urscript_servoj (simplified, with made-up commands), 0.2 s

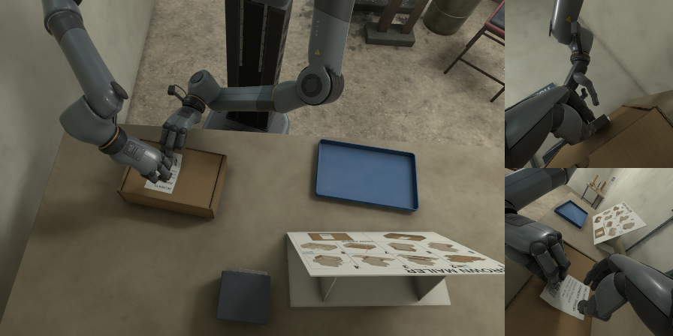R joints 54 42 -59 89 91 -60 -44, 572 -41 139, 0 -2 -100, 1 100 -2, 29, tips 17 24 124, 26 70 124, 6 70 125, -13 40 66. L joints 45 23 -103 88 -43 -93 124, 502 -44 105, 77 -1 -64, -64 -4 -77, 0, tips 17 -40 123, 24 -53 124, 6 -53 125, -14 -42 57. Torso joints 726. Base. Camera 839 282 921, -42 -11 -90, -34 94 5
right: servoj([0.9357, 0.7349, -1.0219, 1.5576, 1.5882, -1.0538, -0.7627])
right: rq_move(177)
right: set_thumb([0.017, 0.024, 0.124])
right: set_index([0.026, 0.070, 0.124])
right: set_middle([0.006, 0.070, 0.125])
right: set_ring([-0.013, 0.040, 0.066])
left: servoj([0.7770, 0.4005, -1.7897, 1.5342, -0.7487, -1.6178, 2.1620])
left: rq_move(255)
left: set_thumb([0.017, -0.040, 0.123])
left: set_index([0.024, -0.053, 0.124])
left: set_middle([0.006, -0.053, 0.125])
left: set_ring([-0.014, -0.042, 0.057])
set_torso([0.726])
set_base([0.000, 0.000, 0.0000])

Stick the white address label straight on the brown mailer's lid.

right: servoj([0.9348, 0.7362, -1.0207, 1.5577, 1.5896, -1.0537, -0.7647])
right: set_index([0.025, 0.070, 0.124])
right: set_middle([0.006, 0.069, 0.125])
right: set_ring([-0.013, 0.040, 0.067])
left: servoj([0.7773, 0.4007, -1.7891, 1.5357, -0.7481, -1.6179, 2.1611])
left: set_thumb([0.018, -0.047, 0.121])
left: set_index([0.024, -0.048, 0.122])
left: set_middle([0.006, -0.049, 0.123])
left: set_ring([-0.013, -0.042, 0.057])
set_base([0.000, 0.000, -0.0004])
